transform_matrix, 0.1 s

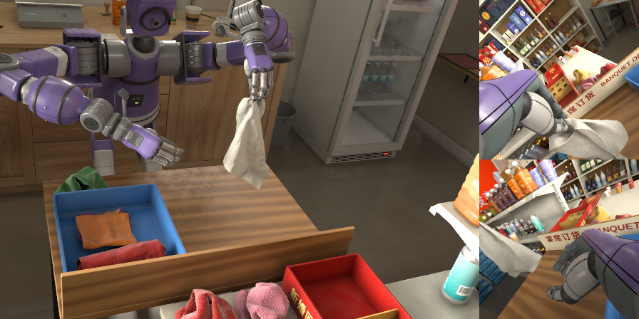R 530 -10 221, -18 86 -47, 98 20 0, 27, tips 15 26 125, 21 68 125, 4 68 125, -13 68 122. L 558 191 389, 18 7 -98, -98 9 -17, 0, tips 13 -36 125, 18 -50 125, 4 -48 125, -12 -47 122. Base. Camera 1634 -404 927, -75 41 -52, 39 91 16
right matrix: -0.095 0.980 -0.175 0.530 0.462 0.199 0.864 -0.010 0.882 0.001 -0.472 0.221; gripper: 0.027; thumb: 0.015 0.026 0.125; index: 0.021 0.068 0.125; middle: 0.004 0.068 0.125; ring: -0.013 0.068 0.122
left matrix: -0.076 -0.981 0.179 0.558 -0.994 0.090 0.069 0.191 -0.083 -0.173 -0.981 0.389; gripper: 0.000; thumb: 0.013 -0.036 0.125; index: 0.018 -0.050 0.125; middle: 0.004 -0.048 0.125; ring: -0.012 -0.047 0.122
base: 0.000 0.000 0.000

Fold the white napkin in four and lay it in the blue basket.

right matrix: -0.094 0.980 -0.175 0.530 0.462 0.199 0.864 -0.010 0.882 0.001 -0.472 0.221; middle: 0.004 0.067 0.125; ring: -0.013 0.069 0.121
left matrix: -0.076 -0.981 0.177 0.551 -0.994 0.089 0.069 0.184 -0.083 -0.171 -0.982 0.402; thumb: 0.017 -0.058 0.117; index: 0.019 -0.037 0.121; middle: 0.005 -0.043 0.123
